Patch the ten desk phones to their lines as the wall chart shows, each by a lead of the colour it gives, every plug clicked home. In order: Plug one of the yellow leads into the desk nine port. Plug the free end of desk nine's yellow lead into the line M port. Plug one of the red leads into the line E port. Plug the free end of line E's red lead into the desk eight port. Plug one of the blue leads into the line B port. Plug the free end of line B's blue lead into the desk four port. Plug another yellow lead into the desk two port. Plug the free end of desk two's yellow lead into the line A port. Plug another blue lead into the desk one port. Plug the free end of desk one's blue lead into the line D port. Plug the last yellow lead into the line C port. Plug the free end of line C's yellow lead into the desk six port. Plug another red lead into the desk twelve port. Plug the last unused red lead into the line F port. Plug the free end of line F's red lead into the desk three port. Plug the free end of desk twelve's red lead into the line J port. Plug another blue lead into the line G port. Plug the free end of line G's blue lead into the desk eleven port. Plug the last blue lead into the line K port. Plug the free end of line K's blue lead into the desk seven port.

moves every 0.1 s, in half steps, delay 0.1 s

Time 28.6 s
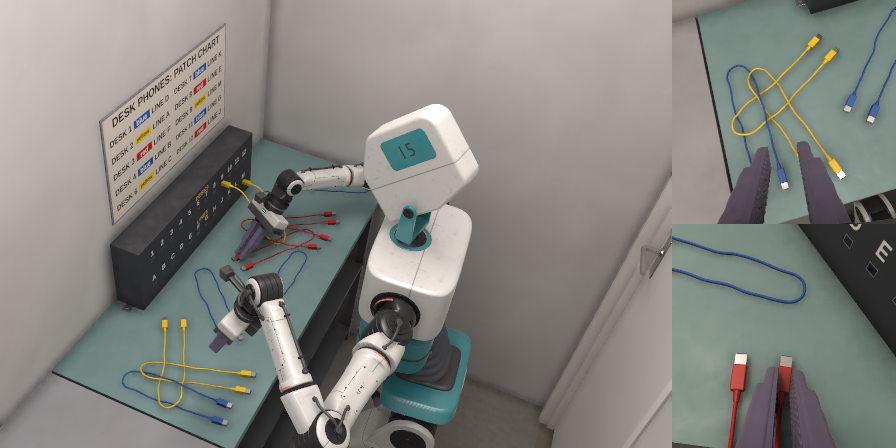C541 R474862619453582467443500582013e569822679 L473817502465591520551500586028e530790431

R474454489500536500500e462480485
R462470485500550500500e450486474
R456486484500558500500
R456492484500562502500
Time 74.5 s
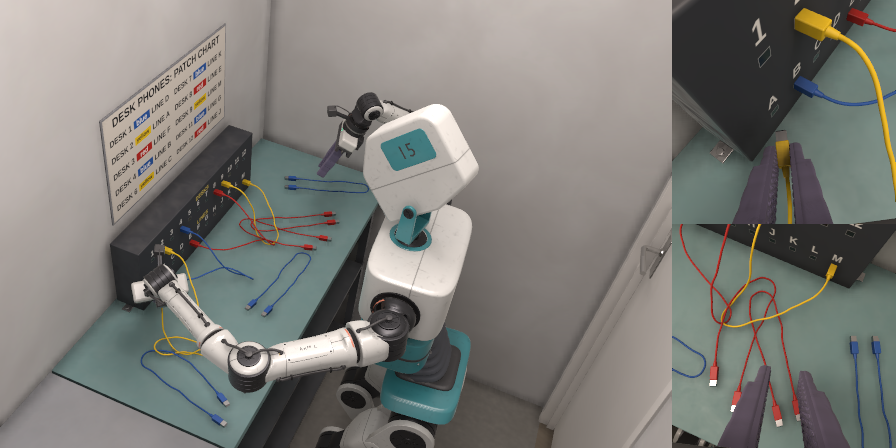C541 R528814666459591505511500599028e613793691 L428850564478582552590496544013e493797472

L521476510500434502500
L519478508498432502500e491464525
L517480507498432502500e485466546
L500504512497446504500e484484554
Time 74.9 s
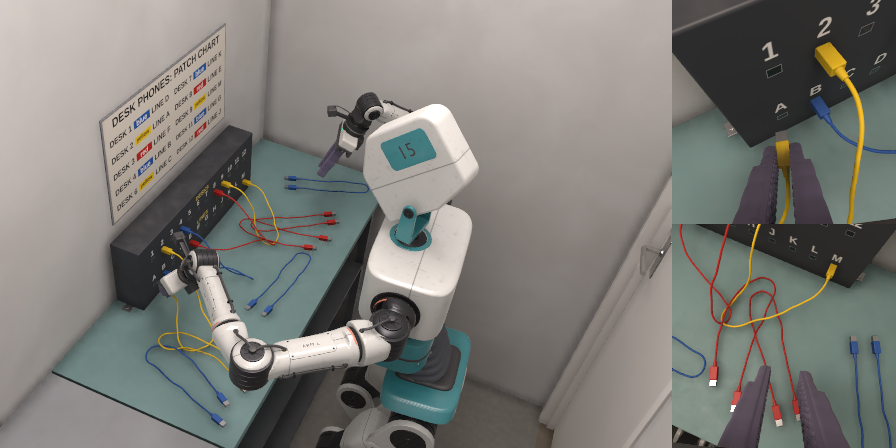C541 R528814667459591505511500599028e613792691 L432844566453582533557499582013e491790475

L480536519498466502500e484510556
L479540525500484500500e487516546
L493528527e494510531
Re496504499 L499512518
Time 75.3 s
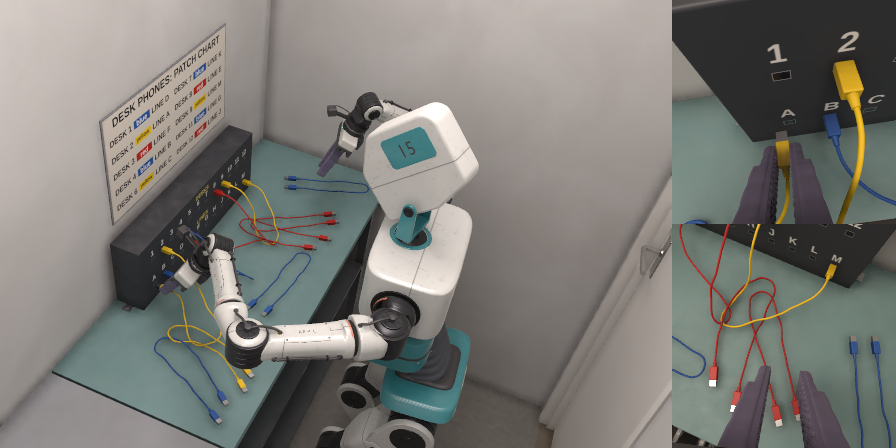C541 R528814667460591505511499599028e613793691 L429850571446581521537501593013e489792486

L501502508
hold
hold
hold
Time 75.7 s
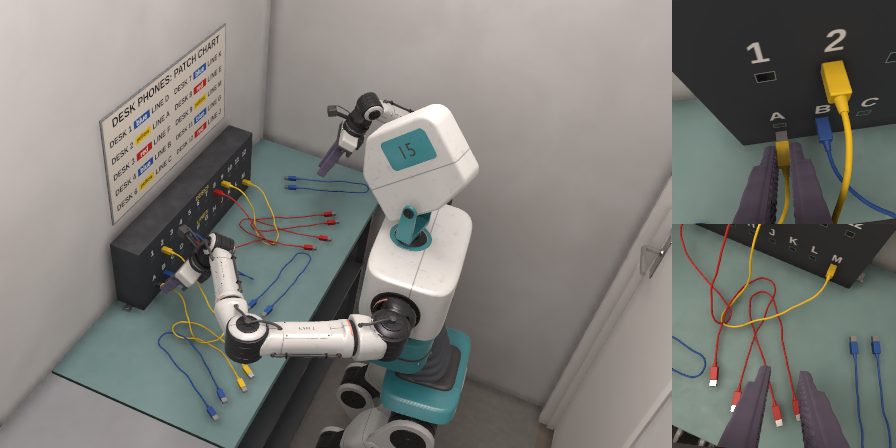C541 R528814666459591505511499599028e613792691 L429851572446581521538501593013e489791486

hold
L498498500
L494500501
L491500502
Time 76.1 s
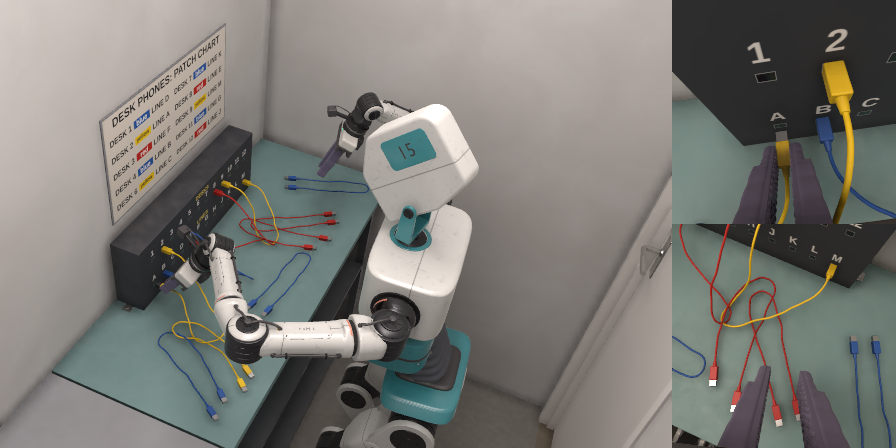C541 R528814667459591505511500599028e613792691 L429851572446581522538501593013e489791487

L491500504
L491500504
L489500504
L489500504
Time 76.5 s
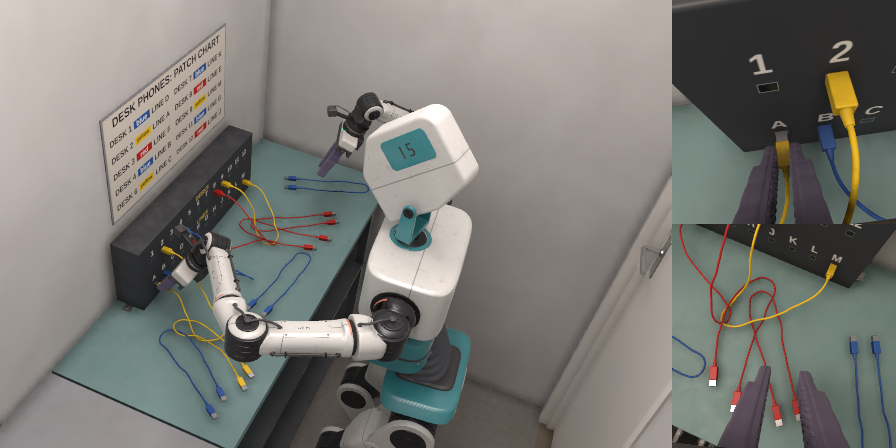C541 R528814667459591505511500599028e613792691 L427851573446582521538501593013e488792488

L487500506
L485500505
L485500505
L480500507
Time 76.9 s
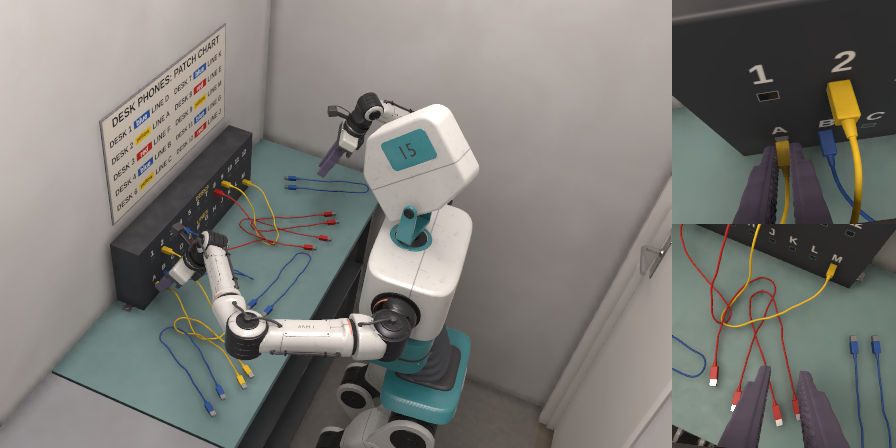C541 R528814666459591505511499599028e613792691 L426851574447582521538501593013e488792490

L478500508
L476500508
L479500506
hold
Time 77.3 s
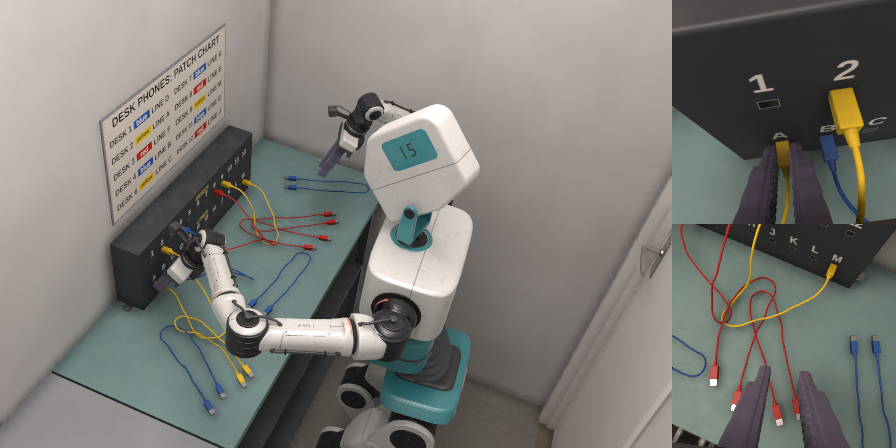C541 R529814666459591505511499599028e613792691 L425851574448583521538501593013e488792491

hold
hold
L489500502503500507510
L498500500503500507515
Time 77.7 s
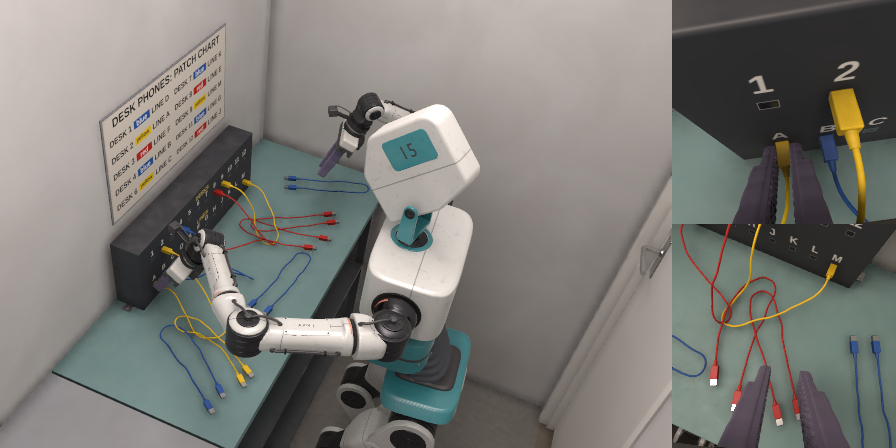C541 R528814666459591505511499599028e613792691 L425851574447582521538501593013e488792491

L500498500
hold
hold
L502498498
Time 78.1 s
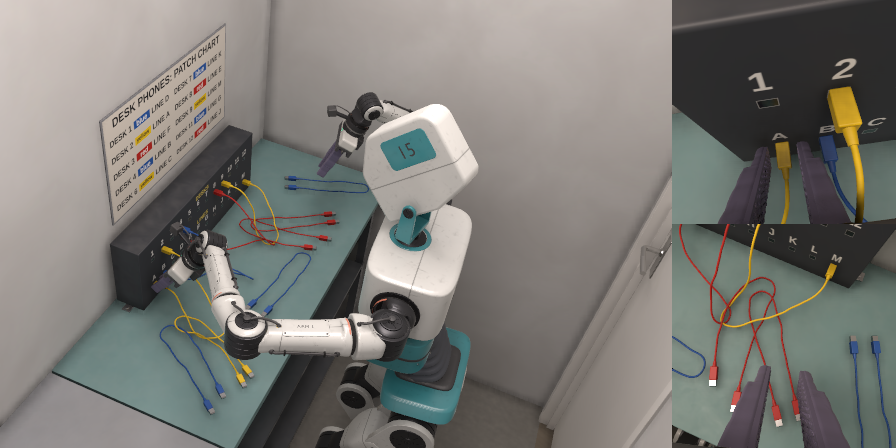C541 R528814667459591505511500599028e613792691 L425851574446581522538501593028e488792490

L511484494
L524462490
L539440485
L550426481
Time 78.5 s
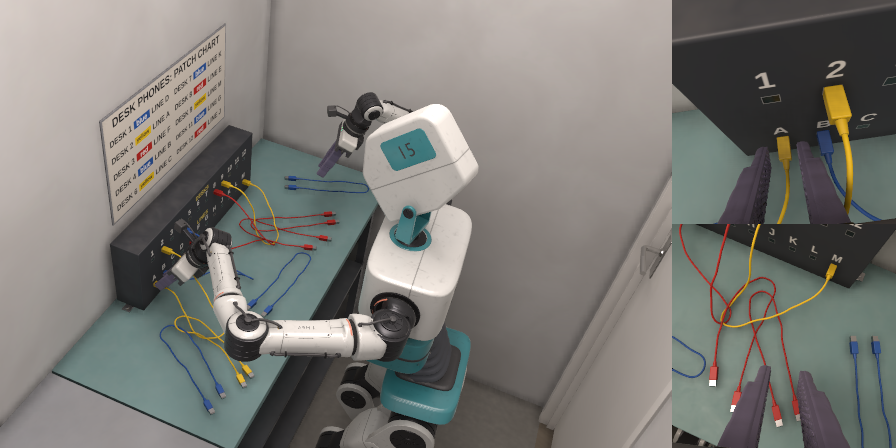C541 R528814667459591505511500599028e613792691 L430843572445581522538500593028e489789486

L555412478
L558408474
L553420455499500496500e520456457
L545438433497502493500
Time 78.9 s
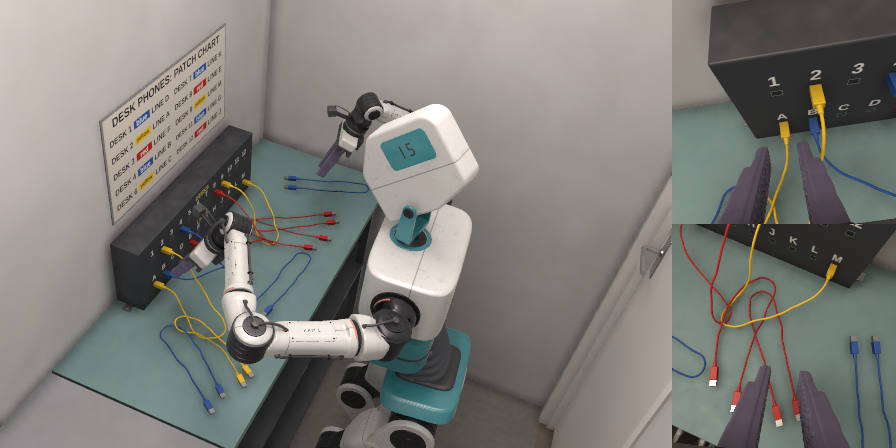C541 R528814667459591505511500599028e613792691 L442824565446581522538500593028e492780477

L545462413496506491500
L551482402496506489500
L554490394496506489500
L552490394496506489500
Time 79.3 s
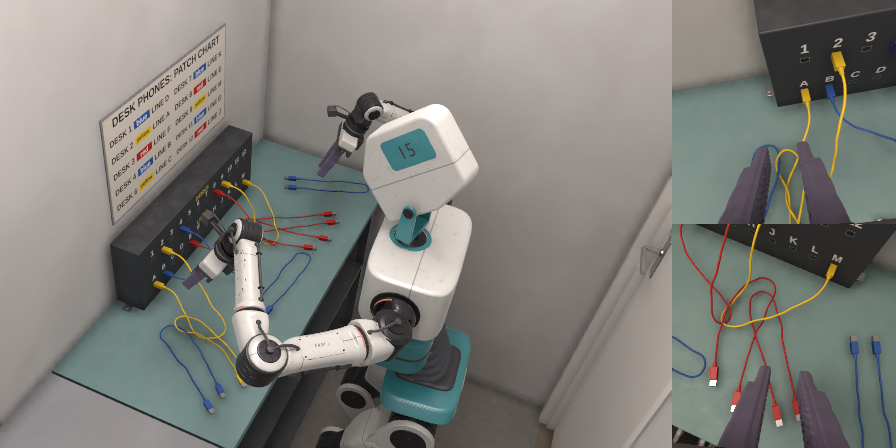C541 R528814667459591505511500599028e613792691 L452818545452585522542500591028e501780459

L552490394494508489500
L553492392494508491500
L555492392494506491500
L554490396494506489500
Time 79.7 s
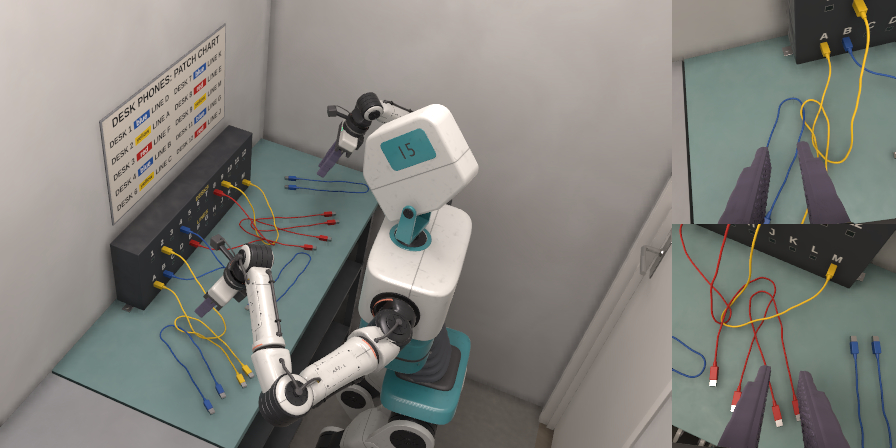C541 R528814667459591505511500599028e613792691 L464816521458588522547500588028e515784441

L545492409496506489500
L539494424496504491500
L529496444
L517496462497502495500
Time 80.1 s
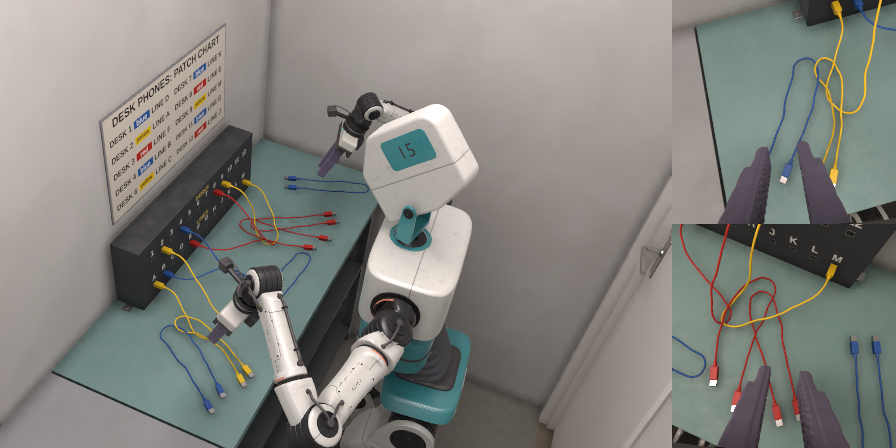C541 R528814667459591505511500599028e613792691 L472814505463591521549500587028e528789432

L510500479
hold
L500500500
hold
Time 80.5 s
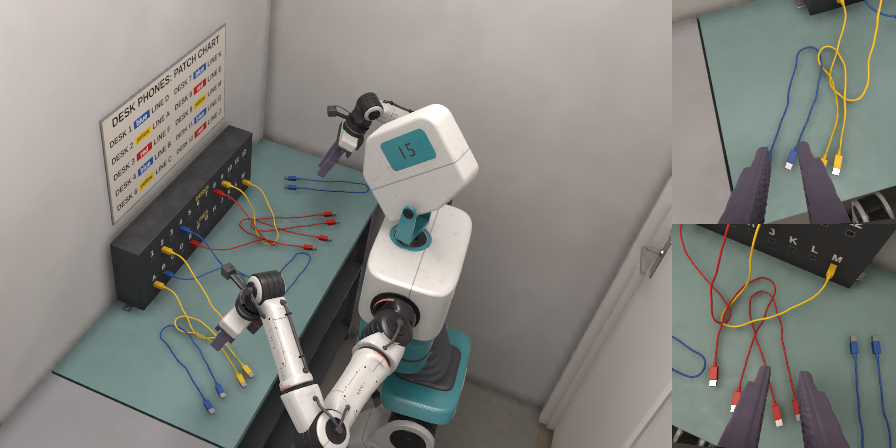C541 R528814667459591505511500599028e613792691 L474814502465591520550500587028e529789431

B500500501
B500500509
B500500524
L500500498 B500500541
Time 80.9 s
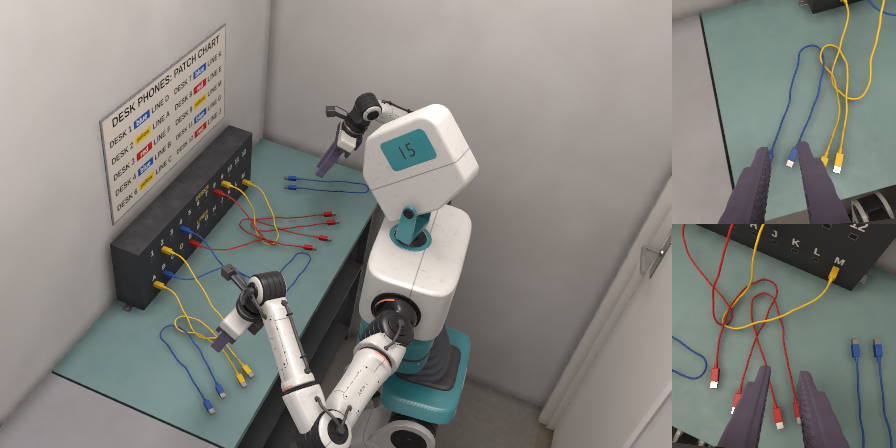C541 R526814665459591504509500600028e612792691 L475814500465592519548500588028e530789430

R498500498 B500500554
R498500498 L500500498 B500500563
L500500498 B500500566
B500500564
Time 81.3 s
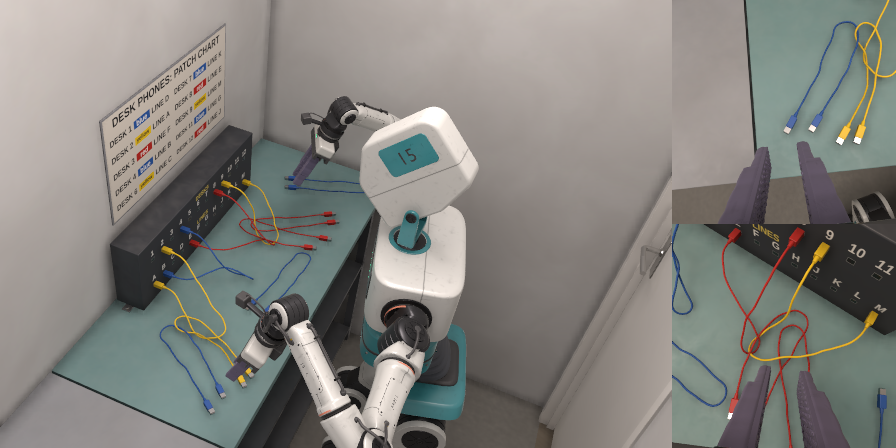C541 R505814649459591496489500599028e583792691 L488814477462591512530500595028e557789419

B500500557
B500500547
B500500532
L500500502 B500500514
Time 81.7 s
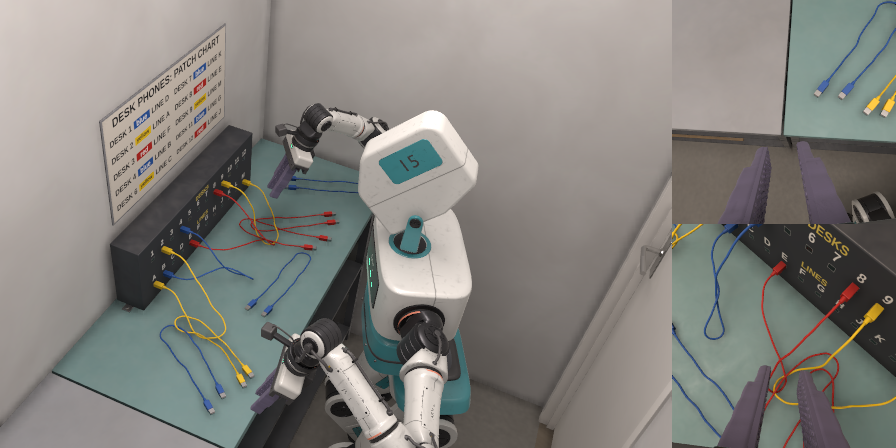C541 R492814635461591490475499597028e562792688 L500814461460591507516500599028e577789415

R502500502 L497500504
hold
hold
hold
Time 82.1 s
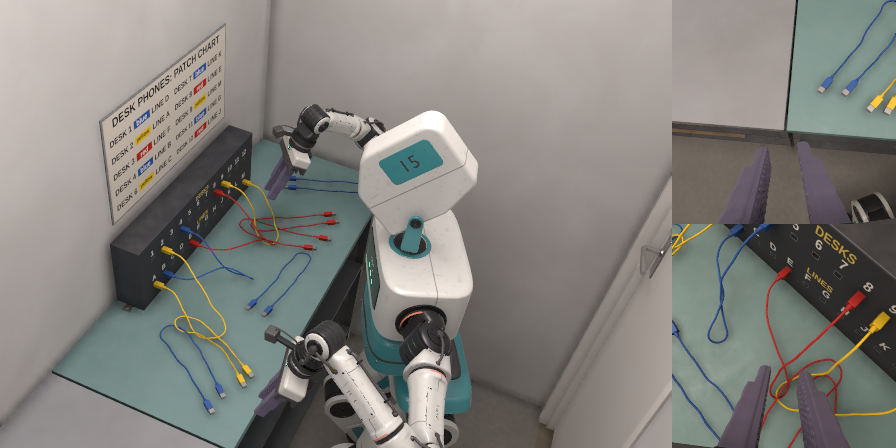C541 R492814635460591490475500597028e563792688 L500814462460592506516500599028e577789415

R496506477500492500500
R491514451500482502500
R485522426499472504500
R485526408497464504500
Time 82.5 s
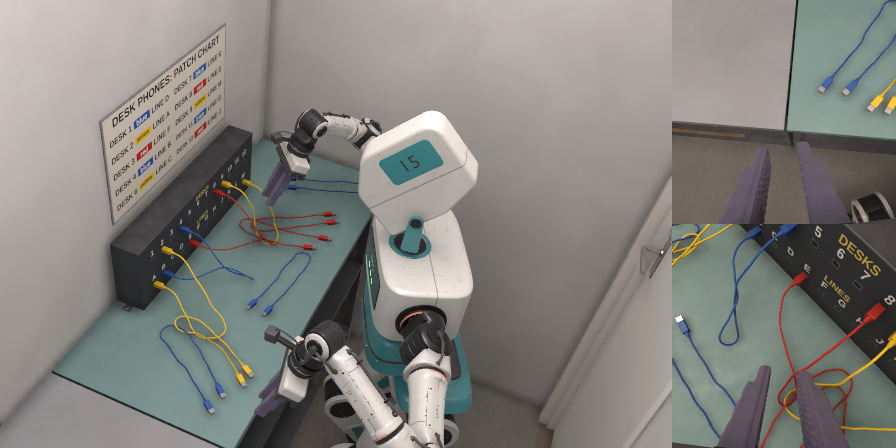C541 R490816628461591486466499594028e560793687 L500814462460592506516500599028e577789415

R481530395497460504500
R480532387497456506500
R481532383495454505500
R481532385495456503500e430514461
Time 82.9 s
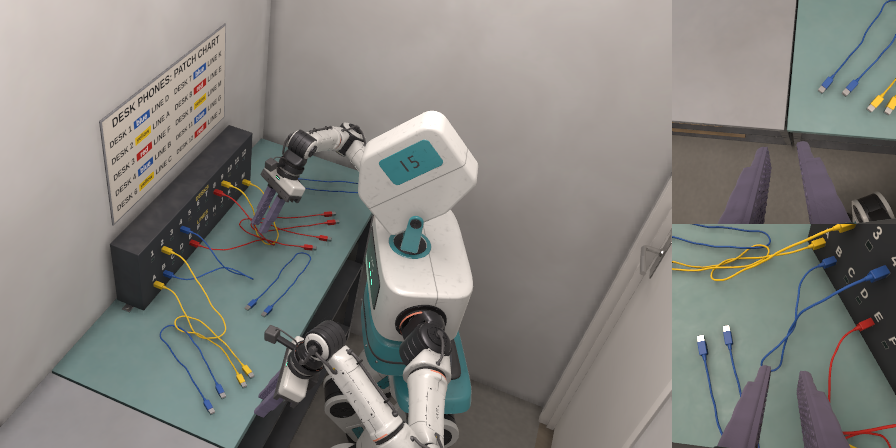C541 R486824601466589471435499576028e542796680 L500814461460592506516500599028e577789415

R481532385495456503500e430512452
R483532385495454503500
R483534385495456503500
R483532385493456503500
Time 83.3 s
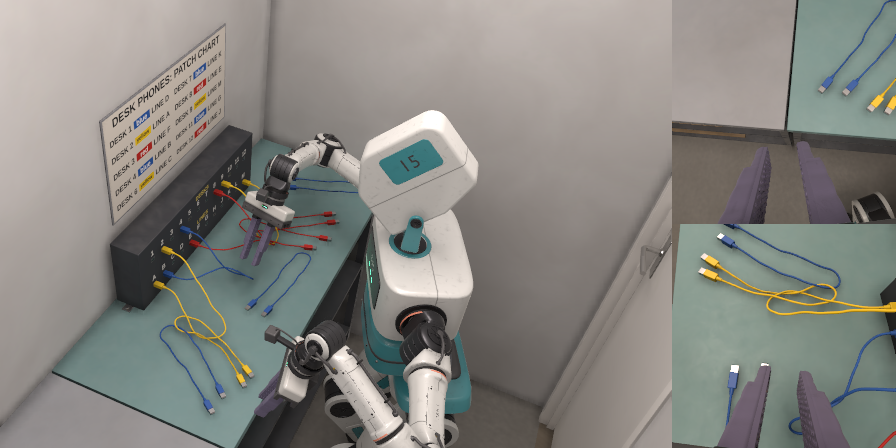C541 R482831575476588459413500549028e526800667 L500814462460592506516500599028e577789415

R483532385493456503500
R482532387493456503500
R482532387493456503500
R482532387495456503500
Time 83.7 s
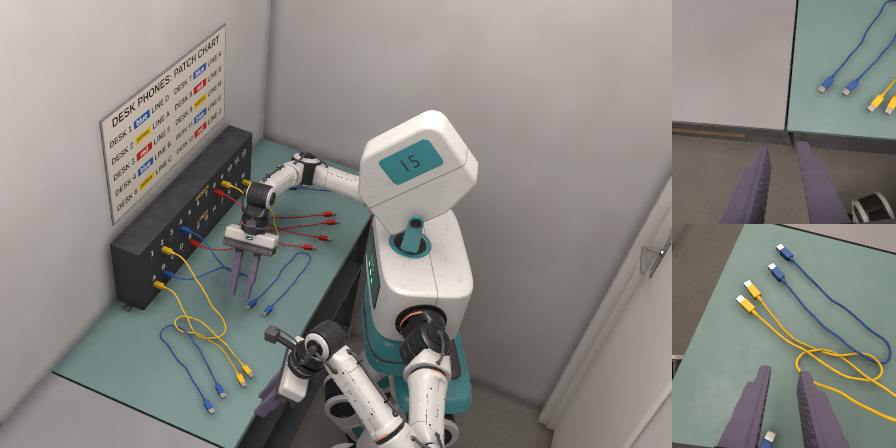C541 R478839550492586449401501517028e513806649 L500814462460592506516500599028e577789415

R484534387495456503500e458514397
R484534387494456501500e467510394
R484532389494456501500
R483530393494458501500
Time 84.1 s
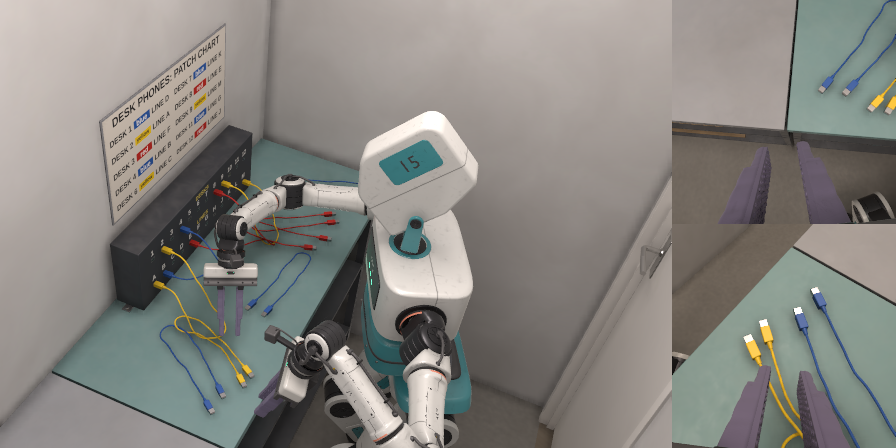C541 R476845528508584446401501487028e506808631 L500814461460592506516500599028e577789415

R485528406494462501500
R486524422496470501500
R490516443498478502500
R492510464498486502500
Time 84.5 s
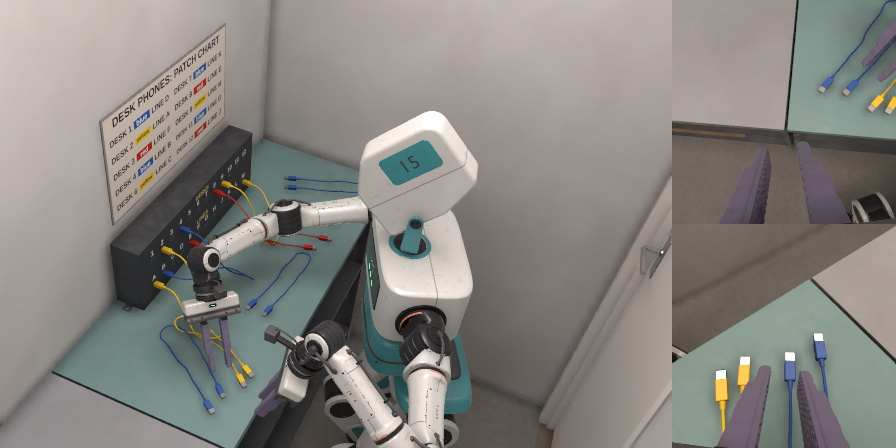C541 R473851507524582448409501458028e505807599 L500814461460592506516500599028e577789415

R493506482
hold
R498500502500500500500
hold
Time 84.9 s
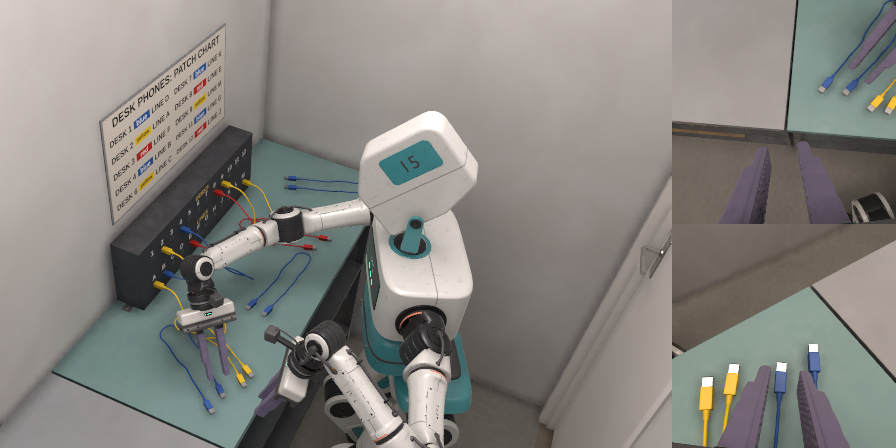C541 R472852505525582448410500456028e506807595 L500814462460592506516500599028e577789415

hold
R503516494500496502500
R506534491500492502500
R506544491500492500500
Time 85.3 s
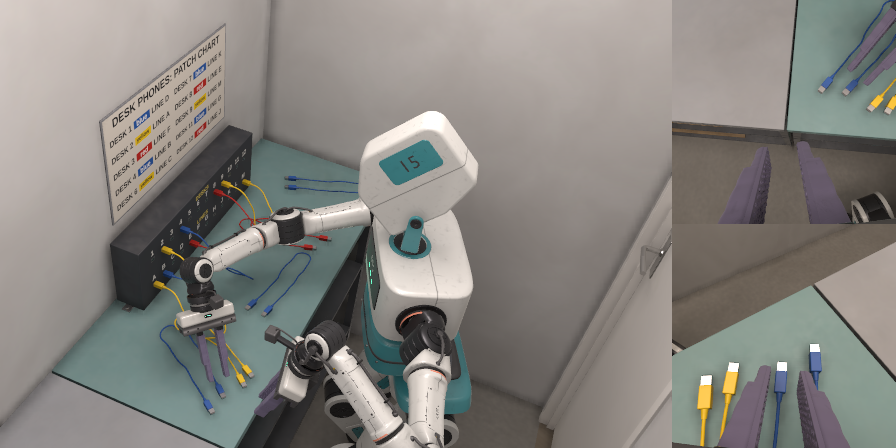C541 R473856504527582449412499453028e506808593 L500814462460592506516500599028e577789415

R503542494
R500532498500498500500
R500520500
R500510500
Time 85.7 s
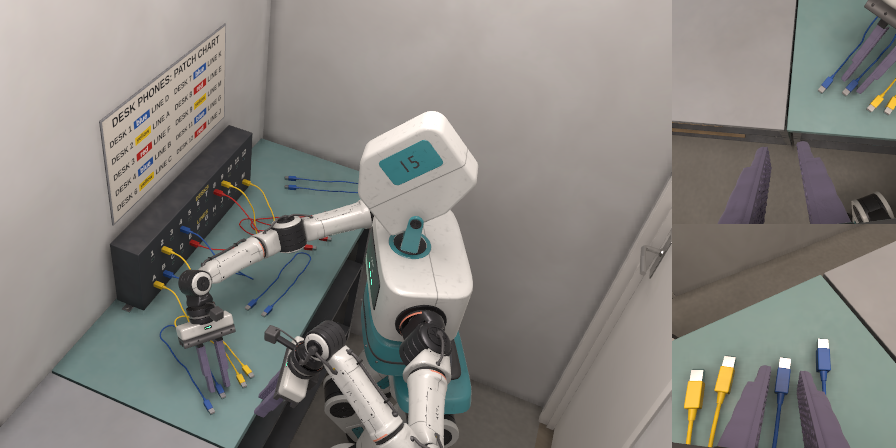C541 R473863503528582450413500451028e508811590 L500814461460592506516500599028e577789415

hold
hold
R500500500500500500472
hold
hold
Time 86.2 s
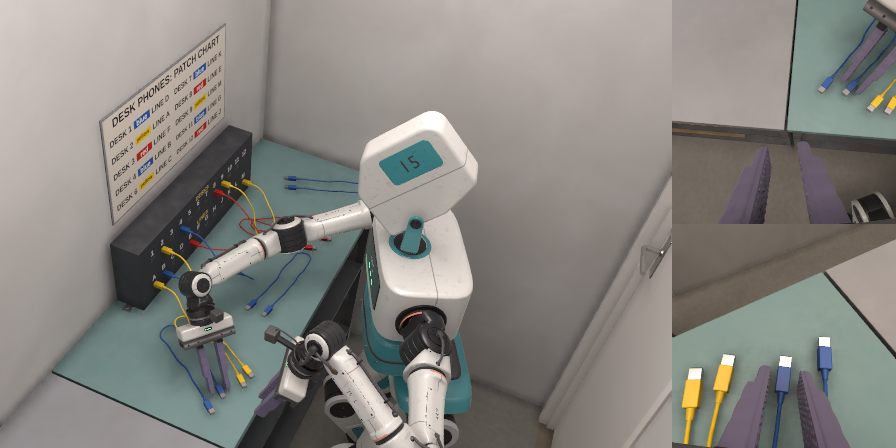C541 R473863503528582450413500451025e508811590 L500814461460592506516500599028e577789415

hold
hold
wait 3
R500476500
R497452504500506500500
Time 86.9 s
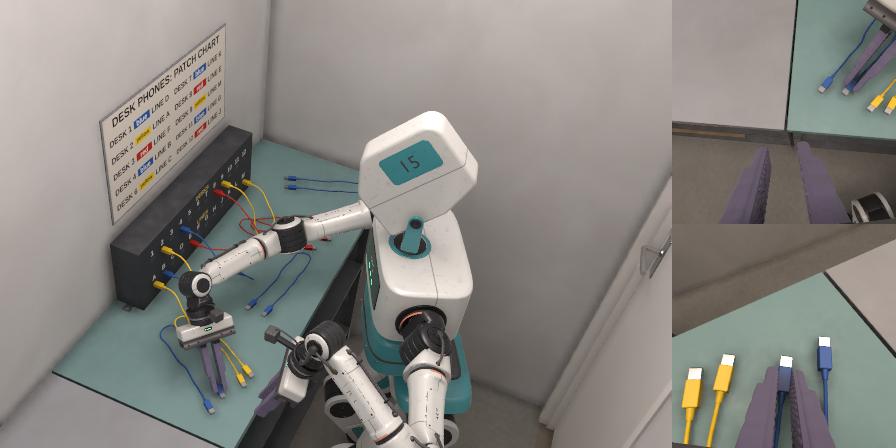C541 R473863503528582450413500451013e507810591 L500814461460592506516500599028e577789415

R484440519502526500500e483480558
R471442535500546500500e479488592
R466452551498558500500e484496607
R463464556498566498500
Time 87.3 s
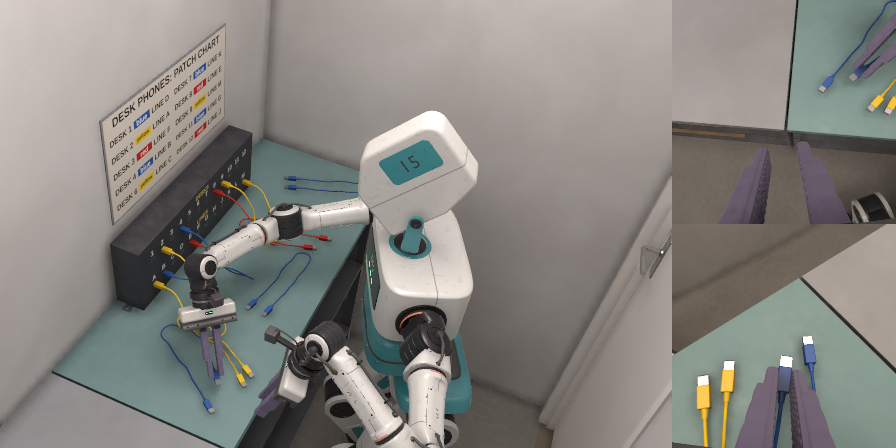C541 R469850509514582445403499474013e504808608 L500814462460592506516500599028e577789415

R460468560500570498500
R458468559500572498500
R458468561500572498500
R460468564500572498500
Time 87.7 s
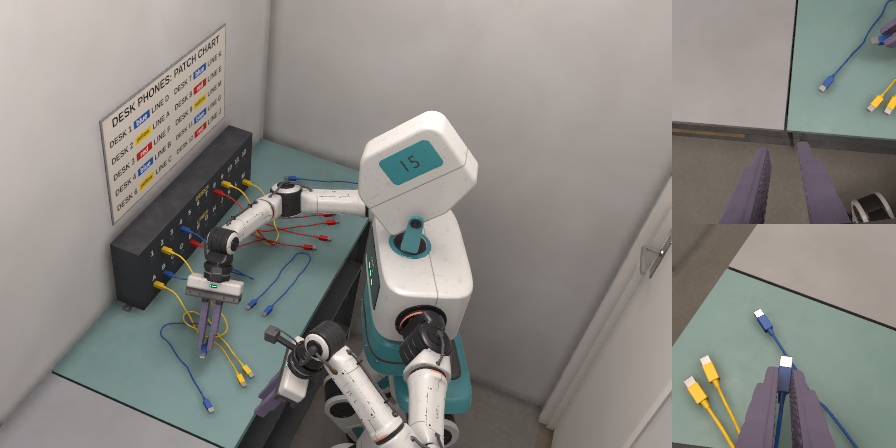C541 R460843522484582445404499528013e505805626 L500814462460592506516500599028e577789415

R459468566500572500500
R461470568502572500500
R461470568502572498500e500460510
R463468568500572498500e498462500
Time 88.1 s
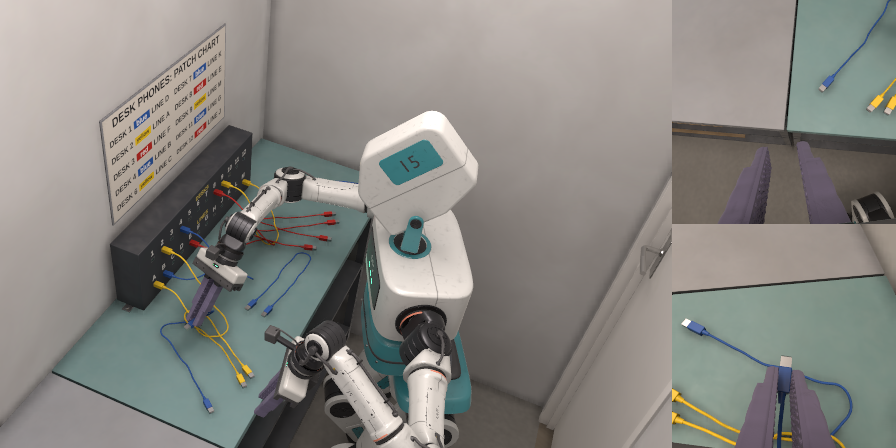C541 R451836537457582462432499574013e505798631 L500814462460592506516500599028e577790415

R465468571500572500500e498470491
R466468571500572500500e497468483
R466470571500572498500
R468470571502572498500
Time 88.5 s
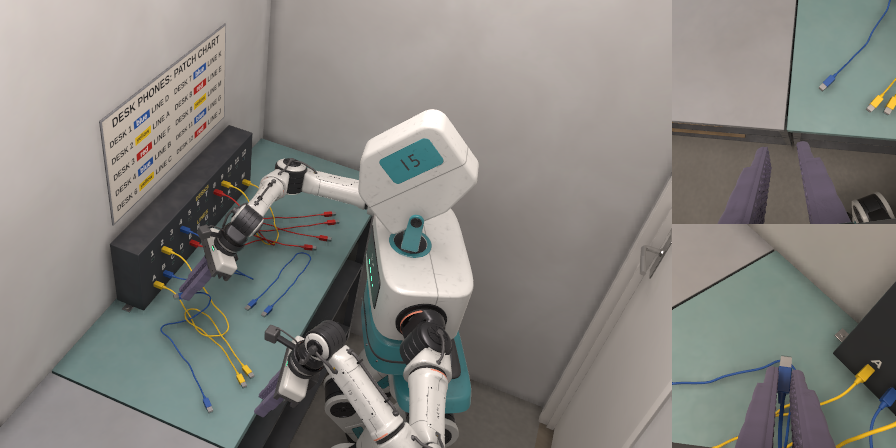C541 R444829553444582489481500598013e505791628 L500814462460592506516500599028e577789415

R470470572502572500500
R471476570500568500500
R466504553500546500500
R461530535502522500500
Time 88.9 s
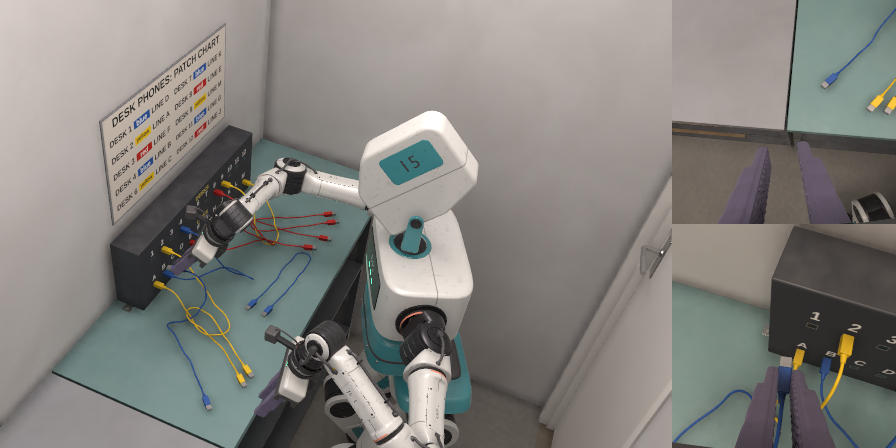C541 R437823568447583518532500595013e504787621 L500814461460592506516500599028e577789415

R461530523502508500500
R467512514500502502500
R480502507
hold
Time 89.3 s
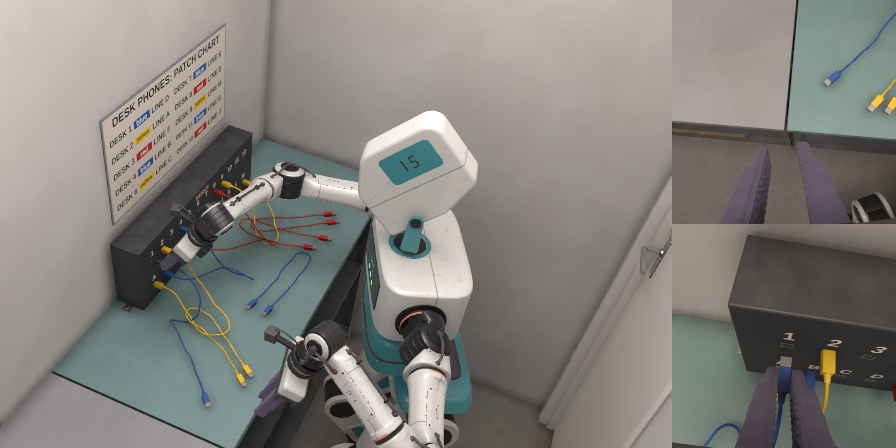C541 R429828573448583522538499593013e504789620 L500814462460592506516500599028e577789415

hold
hold
hold
hold
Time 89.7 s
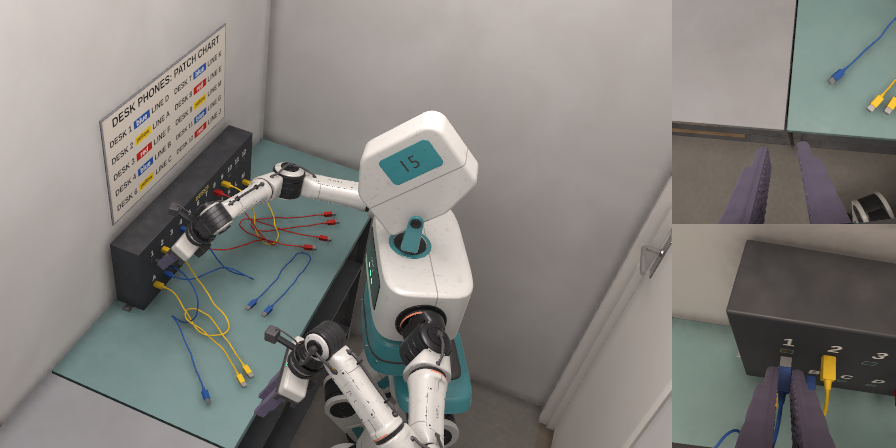C541 R429828573448582522537499593013e504789620 L500814461460592506516500599028e577789415

hold
hold
hold
hold
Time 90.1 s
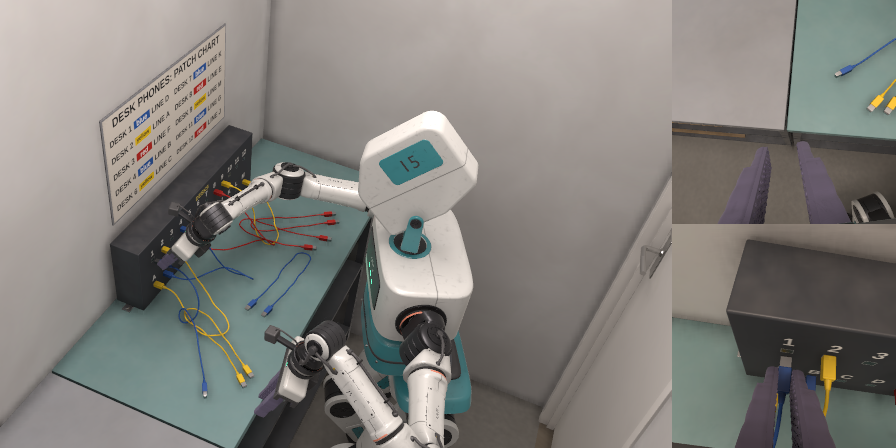C541 R429828573448582522537499593013e504789620 L500814461460592506516500599028e577789415

R498500500
R496500501
R493500503
R491500504
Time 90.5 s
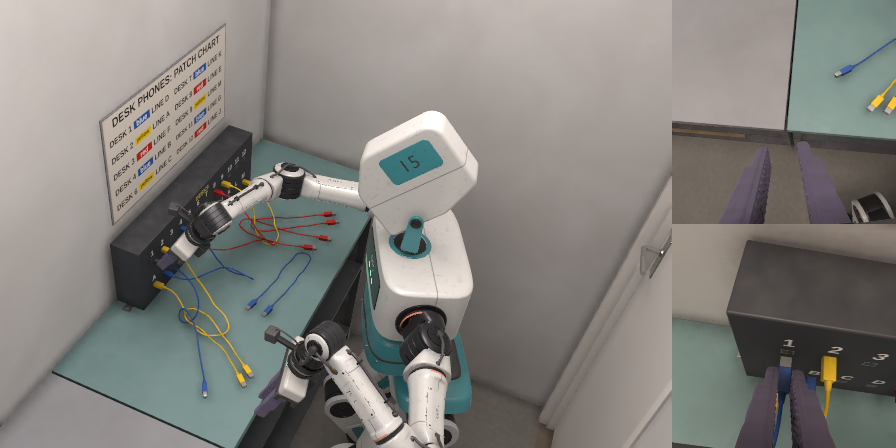C541 R428828573448582522537499593013e504789620 L500814461460592506516500599028e577789415

R489500504
R489500504
R489500504
R487500506
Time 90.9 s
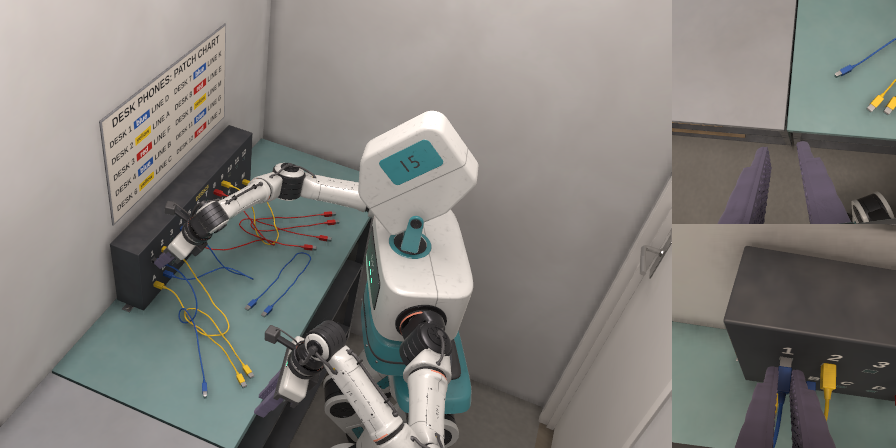C541 R426828574448583522537499593013e503789619 L500814461460591506516500599028e577789415

R485500505
R485500505
R480500507
R478500508
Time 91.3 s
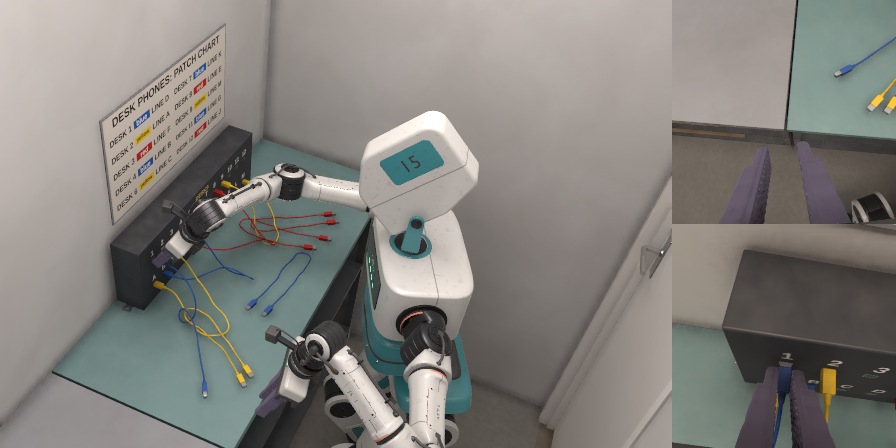C541 R425828574449583522537499593013e503789618 L500814461460591506516500599028e577789415

R474500509
R476502510
R478500508
Re501494506
